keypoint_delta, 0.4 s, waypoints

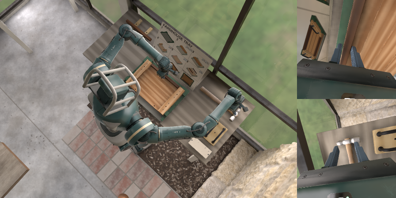R 467 1629 385, 29 93 -24, -67 2 -75, 44. L 13 1690 656, 3 100 -2, -68 1 -73, 26. Base. Camera 1744, -6 96 28, 100 6 0

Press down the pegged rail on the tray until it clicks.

R500500500500500500500500500 L501500499517500520482500482 B500500500
